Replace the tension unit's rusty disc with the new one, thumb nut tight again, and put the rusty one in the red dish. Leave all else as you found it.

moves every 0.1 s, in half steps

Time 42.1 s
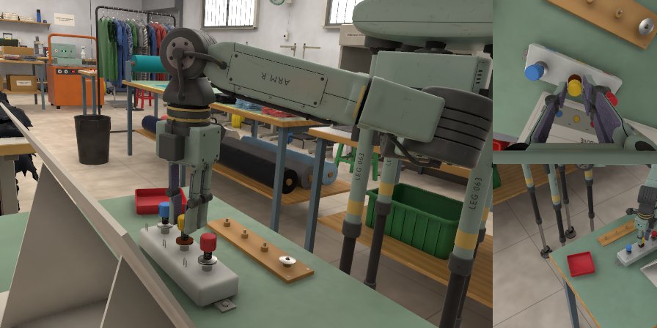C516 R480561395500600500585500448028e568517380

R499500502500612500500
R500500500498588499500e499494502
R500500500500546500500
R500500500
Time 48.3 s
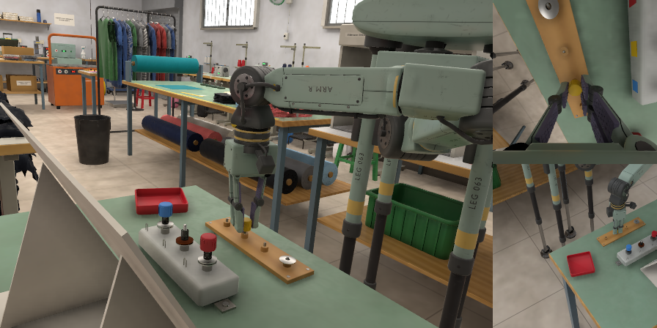C516 R505573423500600500405500467021e584507379

R500512500
R500510500500500500514
hold
hold
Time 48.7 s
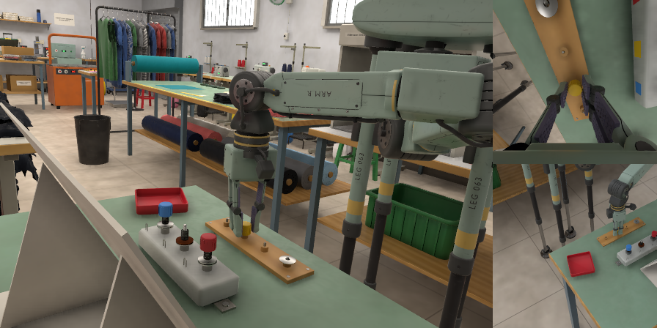C516 R505575423500600500405500467028e584508379

hold
hold
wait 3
R500492500
R500484500
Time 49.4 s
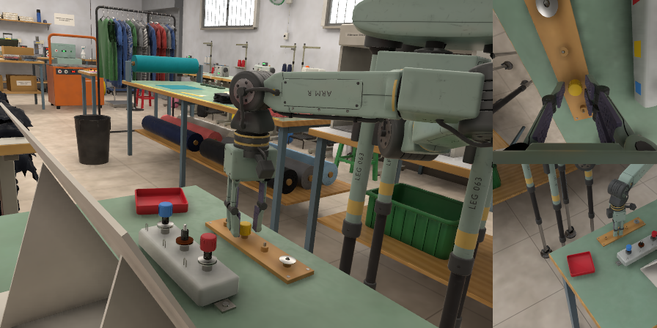C516 R505574423500600500405500467035e584508379

R500474500
R497468496498500499489
R487464485
R475462473e490496502
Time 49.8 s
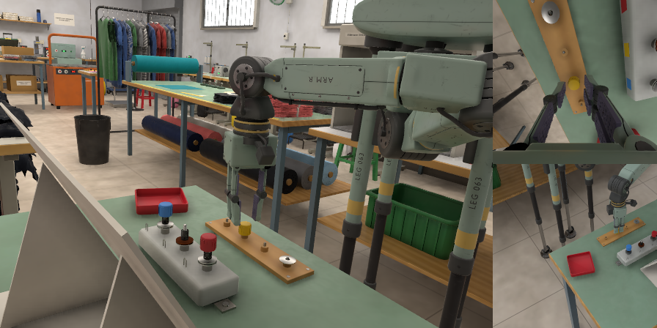C516 R504569422500600500405500467032e584505380

R459462455
R447464442
R441468433
R439474432
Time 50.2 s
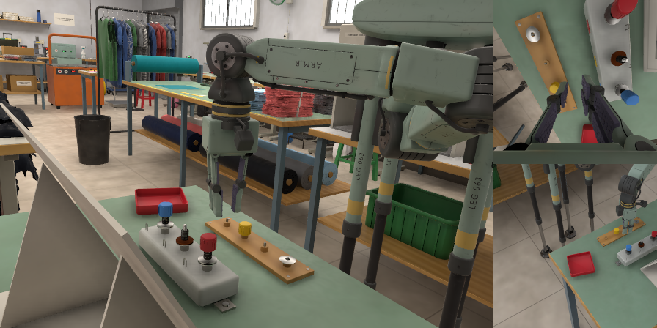C516 R494560411501600500405501467024e579505381

R439480432
R444490436
R456502448
R467514462
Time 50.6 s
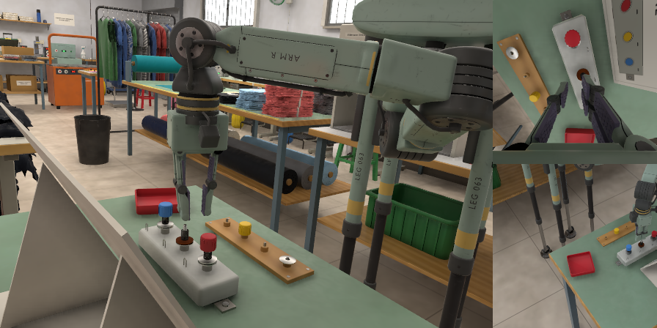C516 R482558398501600500405501467024e571505382

R482524481
R494530493
R500530500
R500526500
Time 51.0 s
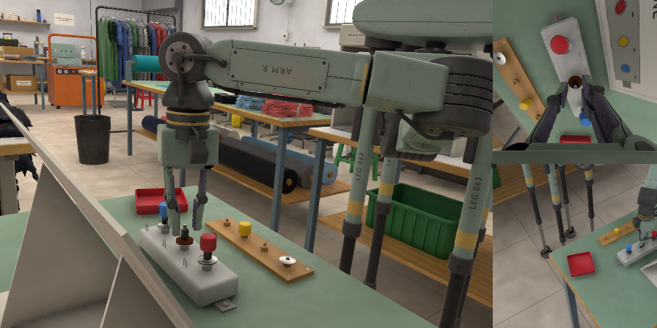C516 R480563395501600500405501467024e569508382

R500518500
R500512500
hold
hold
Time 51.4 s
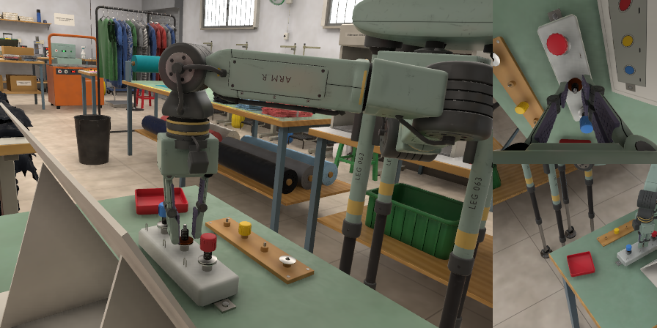C516 R480566395500600500405500467024e569509381

hold
hold
hold
R500500500500500500483
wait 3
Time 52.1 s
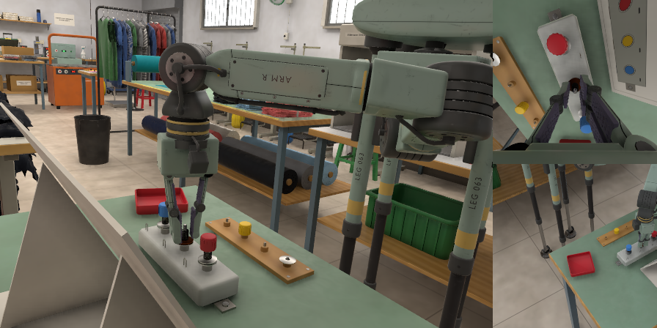C516 R480566395500600500405500467014e569509381

hold
hold
hold
hold
R500498500
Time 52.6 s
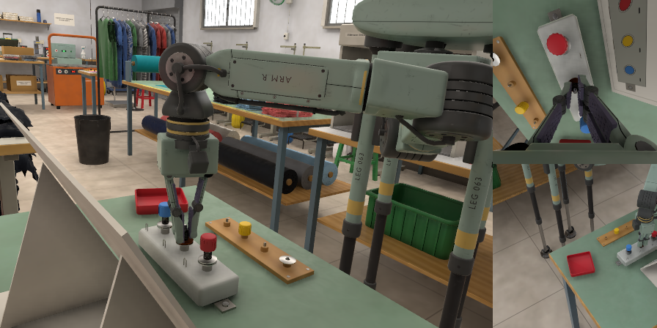C516 R480566395500600500405500467010e569509381

R500492500
R500484500
R500478500
R500474500
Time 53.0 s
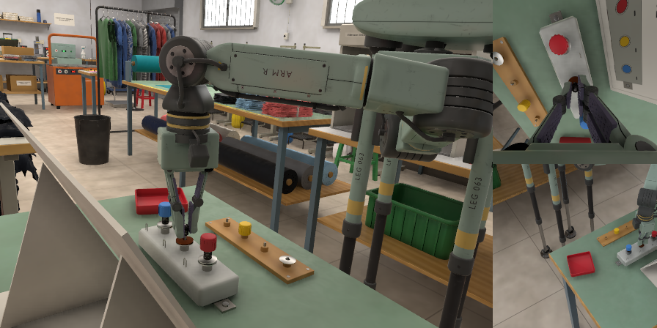C516 R480563395500600500405500467010e569508382

R499468502e499496502
R510470507e509494500
R531478514
R555490524
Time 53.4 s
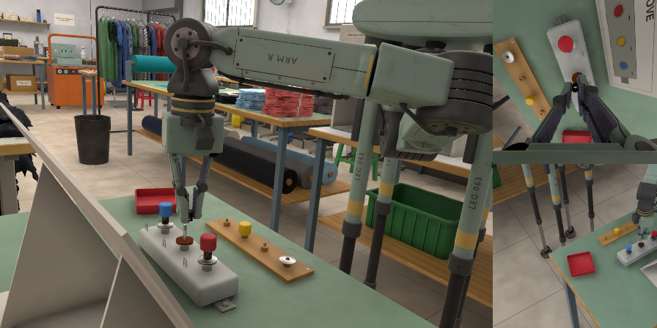C516 R483557397500600499405500467010e571506382

R573506532
R582520538
R583528539
R582532538
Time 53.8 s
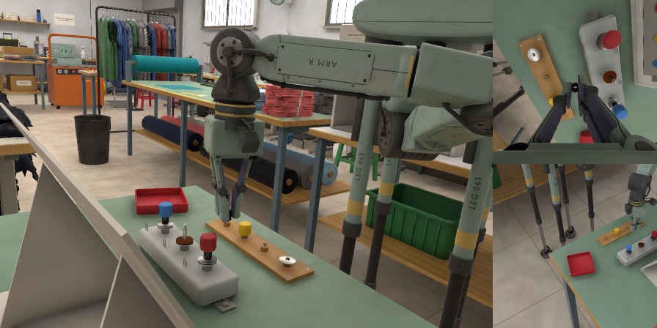C516 R499560404500600499405499467010e586505380

R576536536503502499500
R565540530
R545538521
R527532513
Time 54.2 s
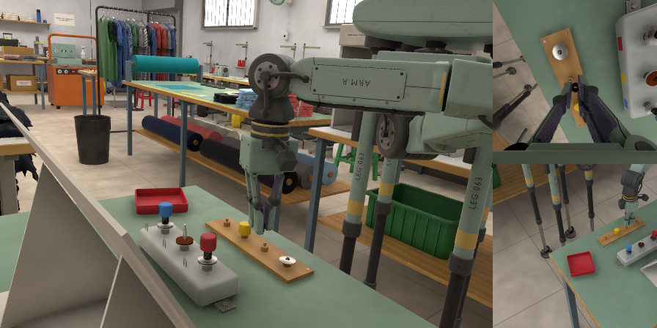C516 R512568410500600500405500468010e597507379

R511520505
R504512502
hold
hold
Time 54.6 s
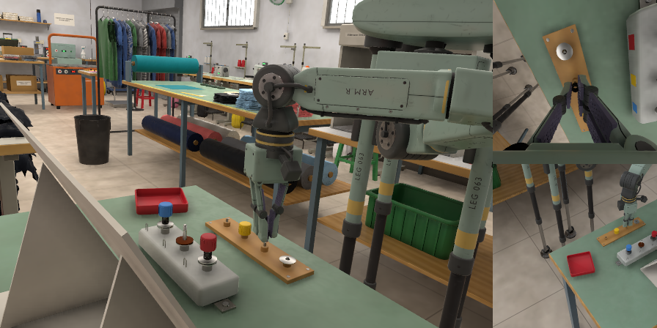C516 R514571411500600500405500468010e598509379

hold
R498504499
R498510499
R500514500e500514496
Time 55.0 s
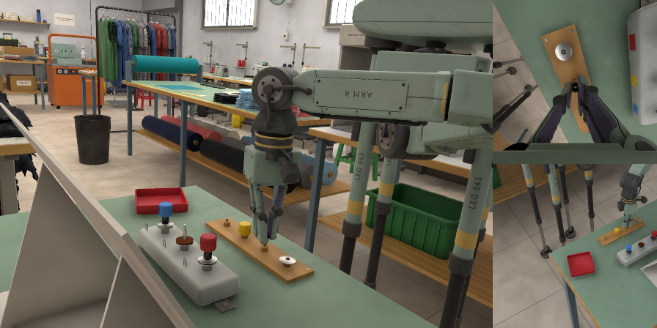C516 R514572411500600500405500468010e598509378

R500514500
R500510500
R500508500500500500514
hold
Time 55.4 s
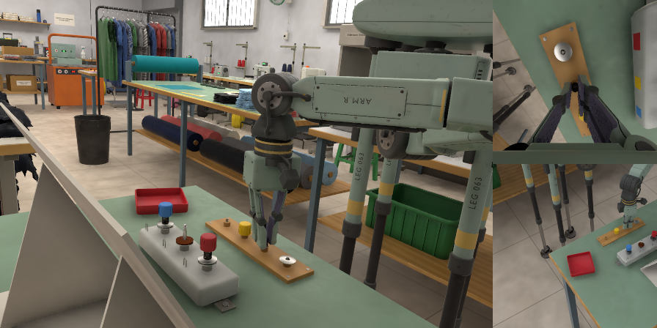C516 R514574411500600500405500468013e598511378

R500502500
hold
hold
hold
R500494500
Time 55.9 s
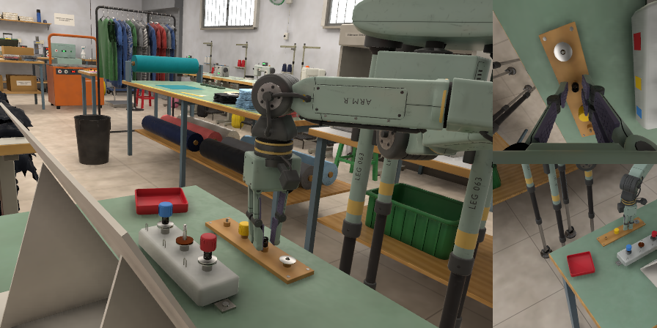C516 R514574411500600500405500468024e598511378

R500486500
R500480500
R496474498500500500513
R484466492
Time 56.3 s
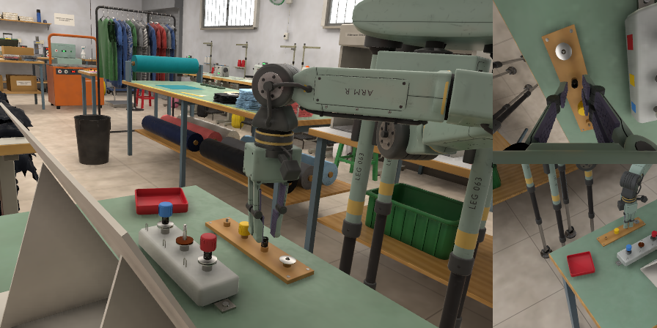C516 R513570411500600500405500468027e598509378

R466460484
R444460474
R428462466
R420468463
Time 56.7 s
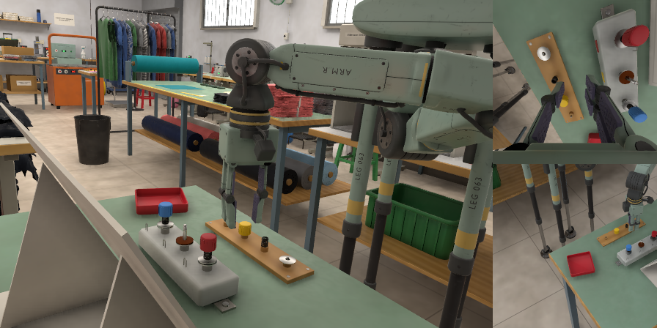C516 R501562405500600501405501468037e589506379

R418472464
R418478462
R424486464
R437498470
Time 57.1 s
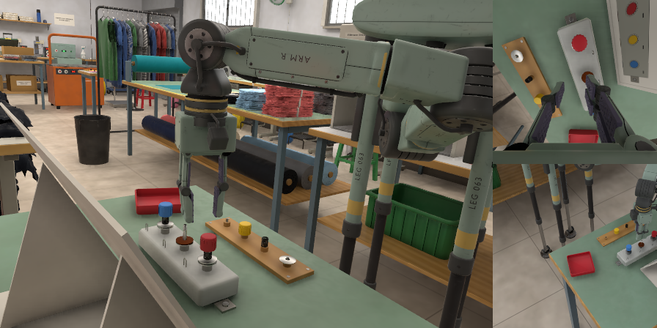C516 R484557397501600501405501468037e575505381

R453512478e461516504
R476528489
R493538497
R500538500
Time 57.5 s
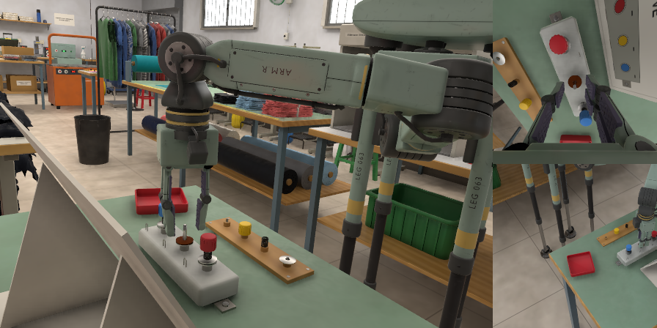C516 R480563395501600500405501468037e569508382

R500532500
R500522500
R500514500
hold
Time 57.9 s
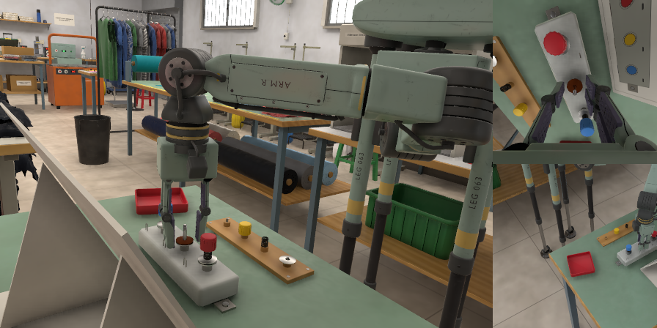C516 R480568395500600500405500468037e569511381

R500502500
hold
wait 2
R500500500500500500480
hold
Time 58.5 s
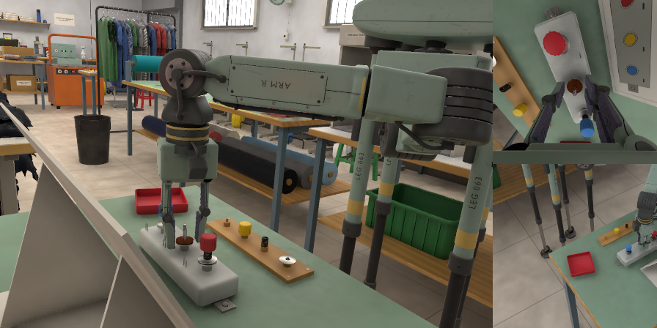C516 R480568395500600500405500468033e569511381

hold
hold
hold
hold
